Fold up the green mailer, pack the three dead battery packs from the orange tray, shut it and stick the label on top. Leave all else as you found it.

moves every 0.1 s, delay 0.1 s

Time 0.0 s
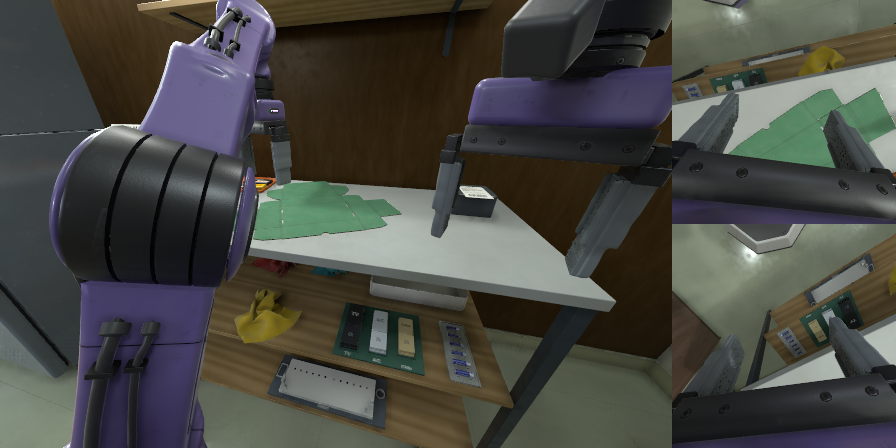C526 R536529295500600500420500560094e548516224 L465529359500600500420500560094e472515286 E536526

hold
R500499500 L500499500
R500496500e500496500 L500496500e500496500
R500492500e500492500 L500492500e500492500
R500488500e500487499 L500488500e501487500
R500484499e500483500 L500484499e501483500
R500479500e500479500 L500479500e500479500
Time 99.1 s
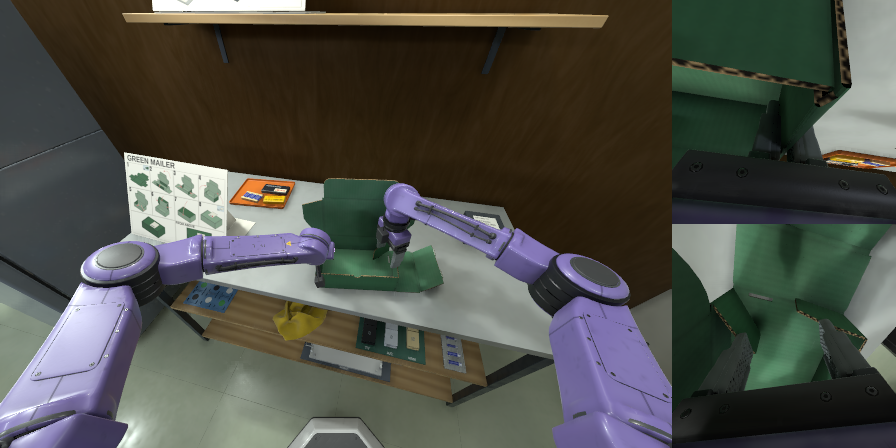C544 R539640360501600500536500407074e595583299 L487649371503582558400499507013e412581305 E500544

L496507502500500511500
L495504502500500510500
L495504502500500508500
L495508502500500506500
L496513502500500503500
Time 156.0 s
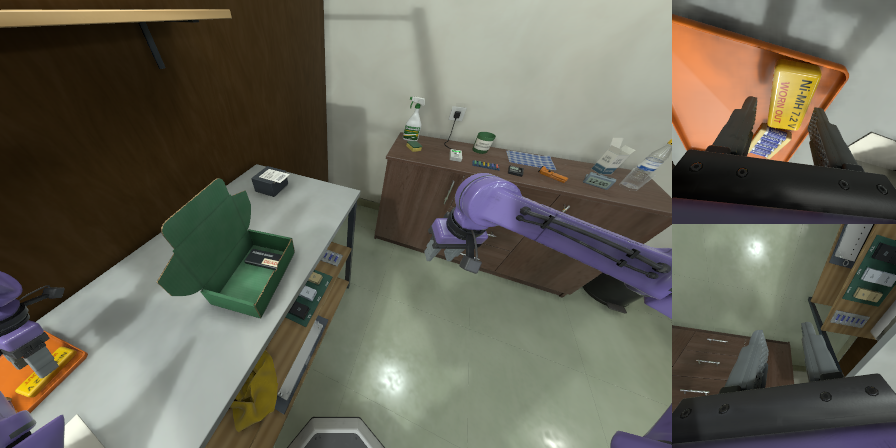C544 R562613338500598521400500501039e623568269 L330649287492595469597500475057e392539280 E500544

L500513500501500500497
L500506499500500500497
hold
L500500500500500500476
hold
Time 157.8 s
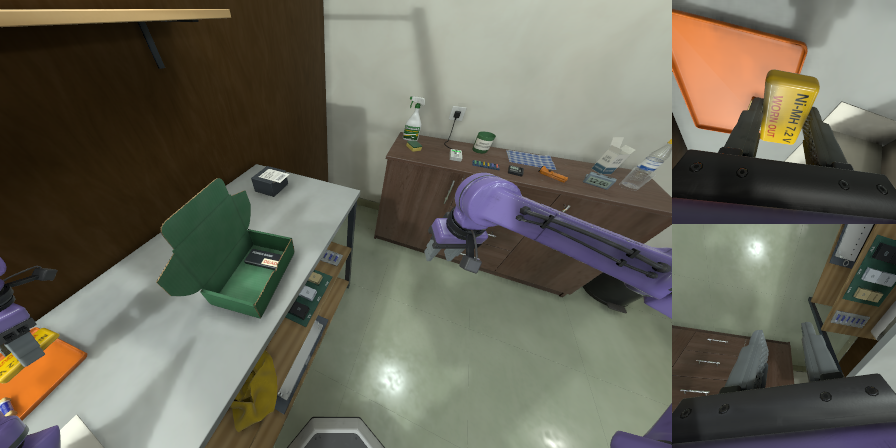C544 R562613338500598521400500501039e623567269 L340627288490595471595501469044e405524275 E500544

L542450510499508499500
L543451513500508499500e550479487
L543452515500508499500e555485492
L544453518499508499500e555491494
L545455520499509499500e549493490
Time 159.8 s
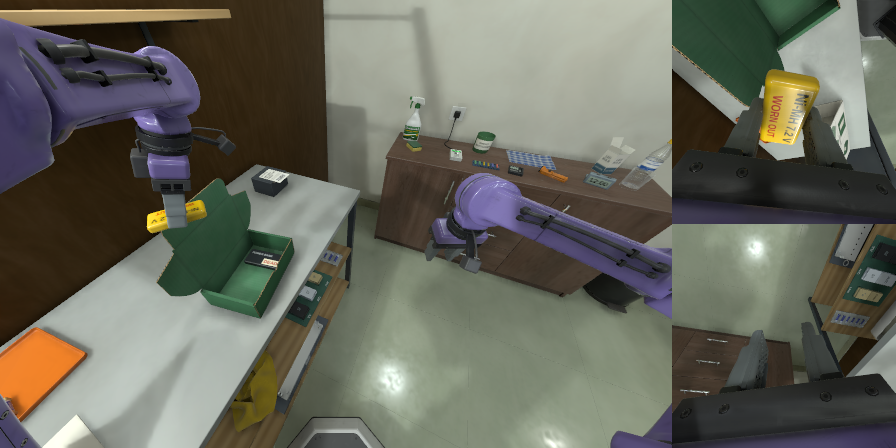C544 R562613338500598521400500501039e623568269 L425574332472595485546500411044e453509258 E500544

L529549524501523499500e493505518
L521556520501524500500e497508520
L515560518501524500500
L509563517501523500500
L504564516500522499500
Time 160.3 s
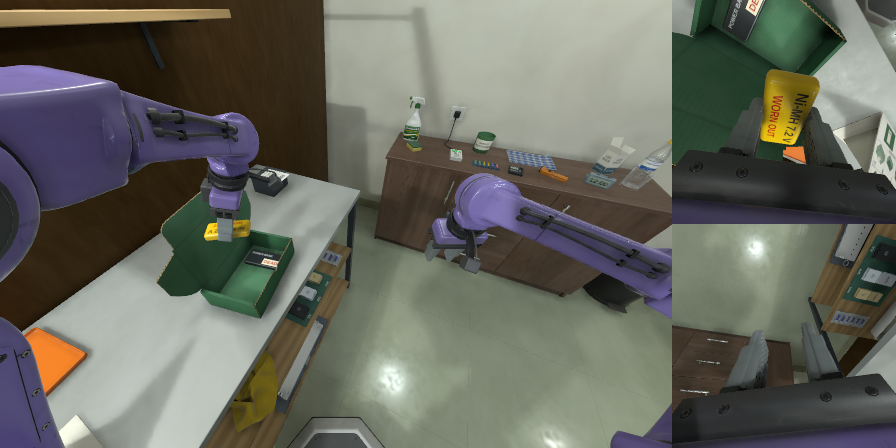C544 R562613338500598521400500501039e623568269 L437596342468595496512500401044e451512266 E500544

L499563515500521499500
L495560514501520499500
L494551511501517500500e493516525
L495539508501514500500e494513520
L498523505
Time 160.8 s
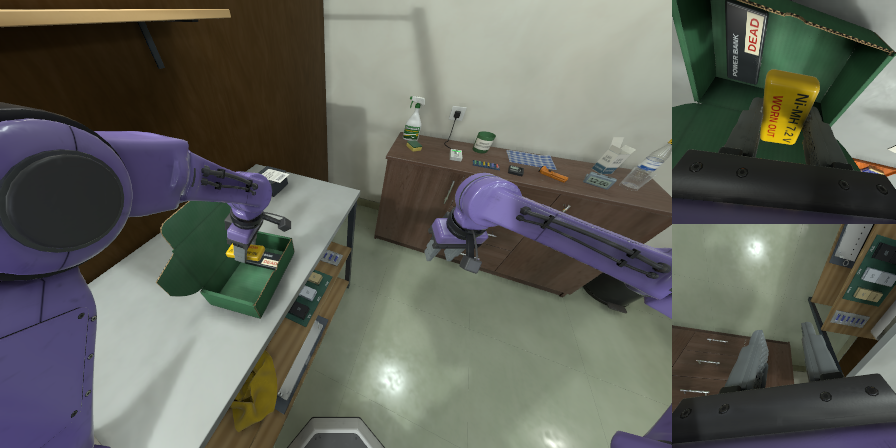C544 R562613338500598521400500501039e623567269 L437623349469595506481500402044e450520279 E500544

hold
L500502500500501500500
hold
hold
L499509500
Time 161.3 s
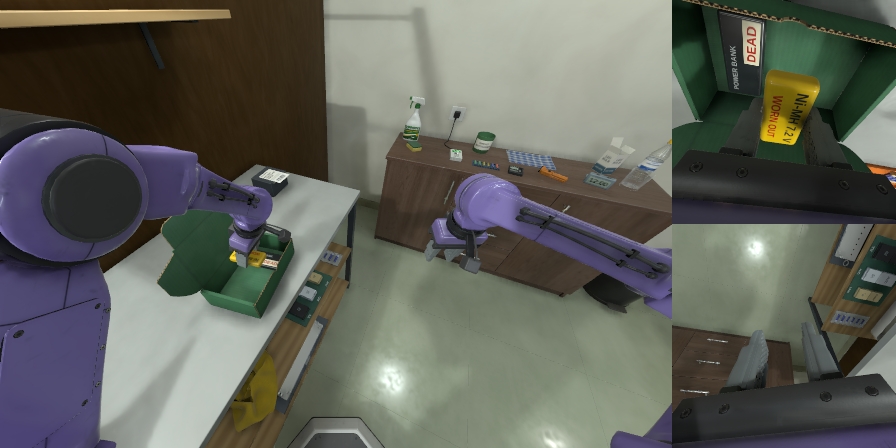C544 R562613338500598521400500501039e623568269 L436629350470595508474500404044e449522282 E500544

L499520500
L498533500
L497539501
L497540501
L497537501
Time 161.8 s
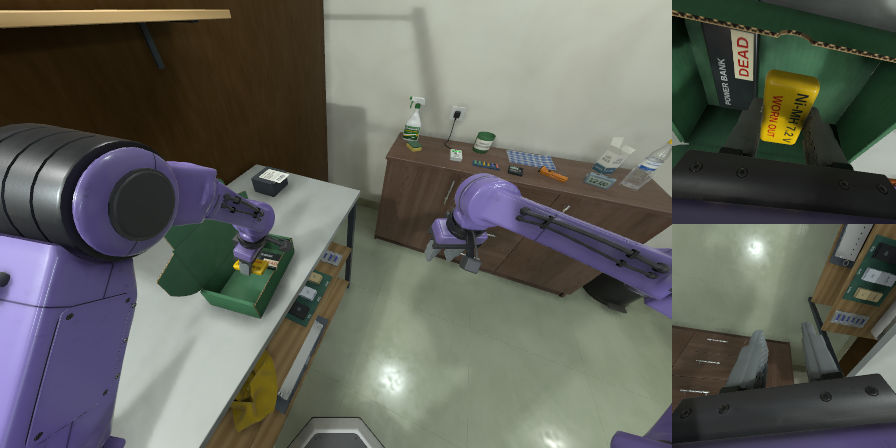C544 R562613338500598521400500501039e623568269 L435643350470595508474500404044e451529289 E500544

L499531500
L500524501
L502515505
L503509509500500500510
L502504508500500500506
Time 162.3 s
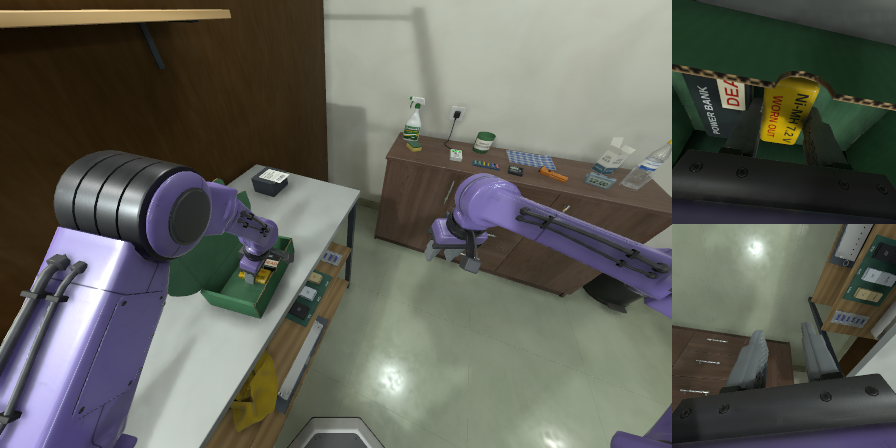C544 R562613338500598521400500501039e623568269 L435653352470595508474500404054e453536294 E500544

L501501505
L500491501e495494497
L501480500
L503465499
L505455498
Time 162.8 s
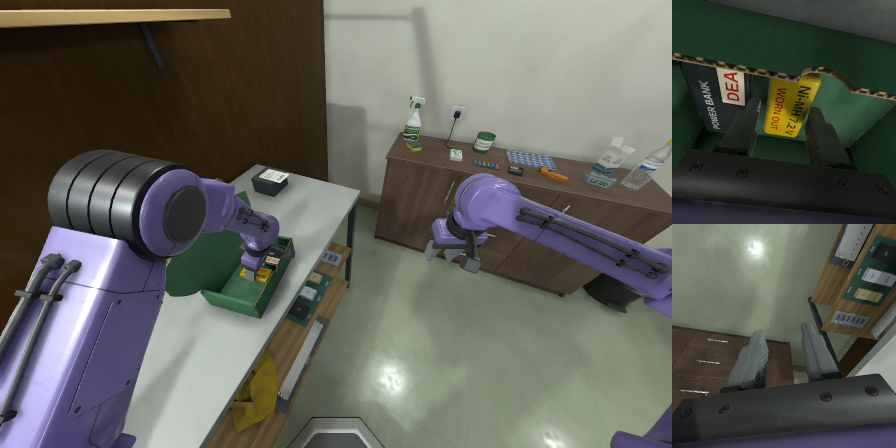C544 R562613338500598521400500501039e623568269 L436648353470595508474500404050e451533292 E500544

L507445497
L507440495500498500500
L502437492500496500500e492470468
L497436490500493500500
L492436487499491500500
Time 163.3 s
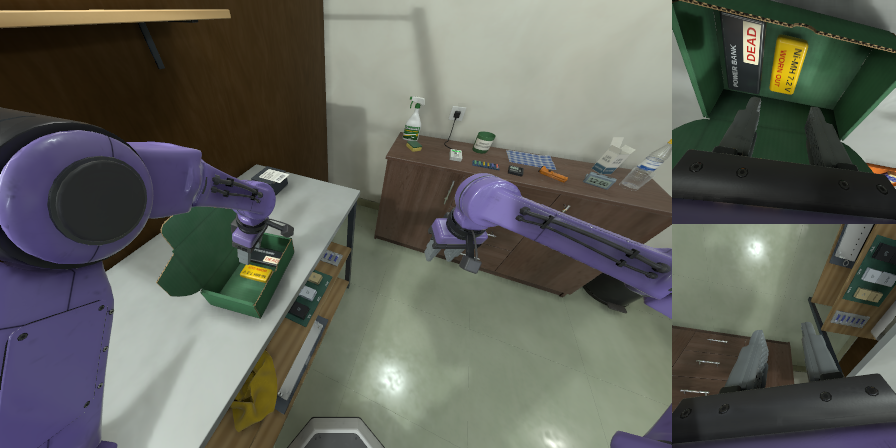C544 R562613338500598521400500501039e623567269 L437624351470595508476501403050e450522282 E500544

L489437486499490500500
L486438485499490500500
L483439484499489500500e490483471
L478441483499487500500
L473444481499486500500
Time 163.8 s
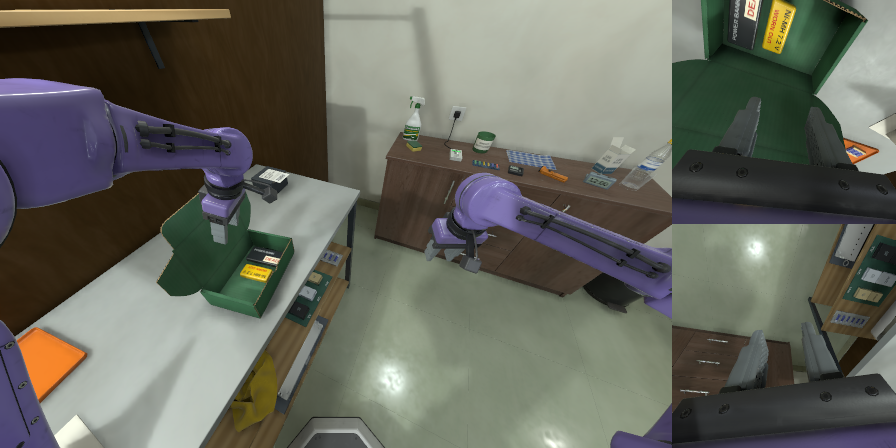C544 R562613338500598521400500501039e623568269 L431593344469595503494501400050e445510264 E500544

L466449478499485500500
L460457474499484500500e505493478
L454467469499482500500e528499484
L450476466500482500500e536504491
L449488465500482500500e528504496
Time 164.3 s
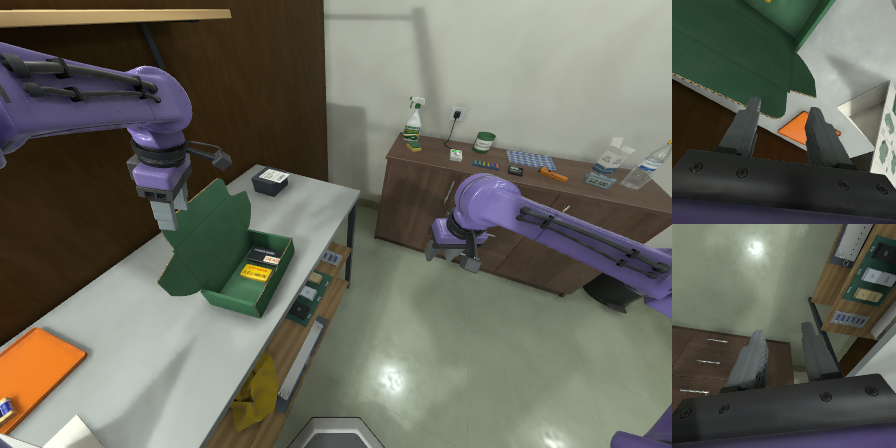C544 R562613338500598521400500501039e623568269 L415576334470595495516500401050e447508256 E500544

L448499464500483500508e511502499
L447511462499484501500
L448519462499484501510
L451525462500485501500
L454528463500486501505
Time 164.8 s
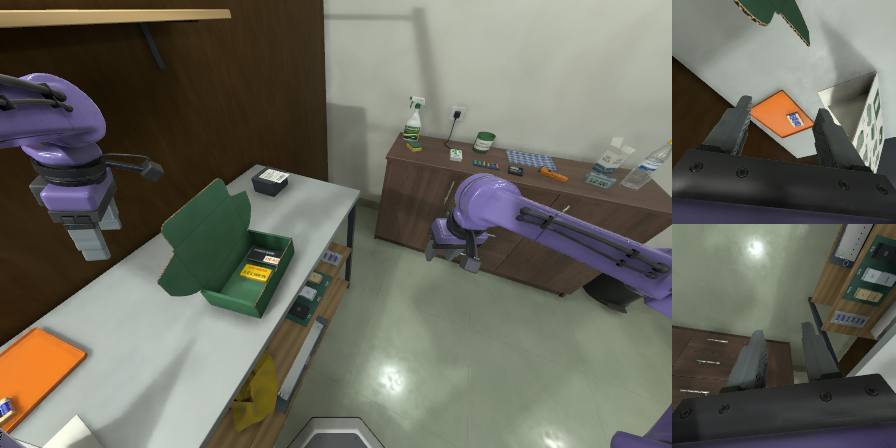C544 R562613338500598521400500501039e623568269 L392578318472595488541500409068e452508255 E500544

L455531463500487501500
L456533464499488500500
L456536464499488500500e480502514
L457537465500489501500e483506521
L458537465500489501500e485510528
